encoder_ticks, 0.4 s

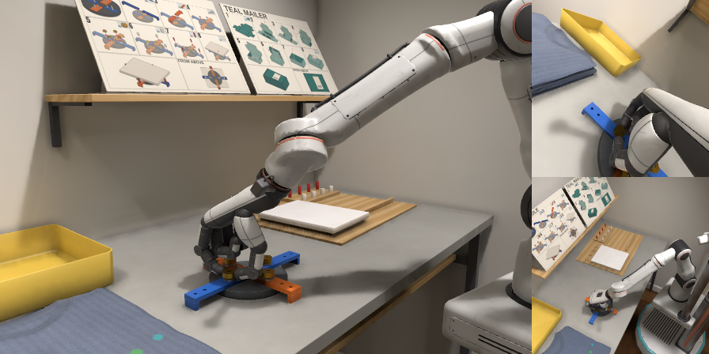R joints -61 18 106 -51 36 58, 414 523 24, 0 0 -100, 90 43 0, 10, tips 23 43 155, 25 87 157, 9 63 99, -14 59 88, -31 58 80. Torso joints 368. Base. Camera -263 913 358, 81 -56 -18, -57 -82 0
1352,2248,3259,1467,2461,2709,10,23,43,155,25,87,157,9,63,99,-14,59,88,-31,58,80,368,0,0,2048

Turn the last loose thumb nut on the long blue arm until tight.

1350,2249,3257,1466,2463,2709,10,9,45,155,39,86,156,9,63,98,-14,59,88,-31,58,80,368,0,0,2048
